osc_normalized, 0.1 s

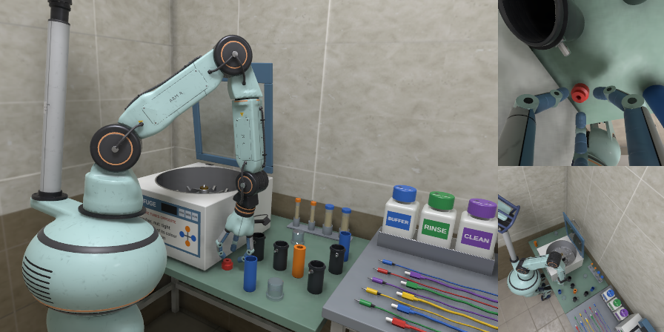R 229 -190 763, 0 24 -97, -86 -49 -12, 44, tips 0 -30 147, 26 15 146, -26 15 147. Base. Camera -602 -763 1296, 82 52 -24, 54 -84 4

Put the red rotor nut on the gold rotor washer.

[-0.010, 0.007, -0.046, 0.000, 0.000, 0.000, 0.38, 0.000, 0.000, 0.000, 0.000, 0.000, 0.000, 0.000, 0.000, 0.000, 0.000, 0.000, 0.000]
